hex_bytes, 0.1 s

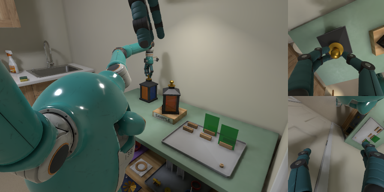R 11 10 305, 24 97 -4, 16 0 99, 126, tips 0 -75 146, 12 74 147, -12 74 147. L 38 347 1283, -1 100 0, 39 0 -92, 31, tips 0 25 146, 12 -24 147, -12 -23 147. Base. Camera 561, 0 38 92, 100 0 0

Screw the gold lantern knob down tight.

8008008008008008000008008008008008008008008008008068018027FB7F453AC03800800800800800800800800800800800800
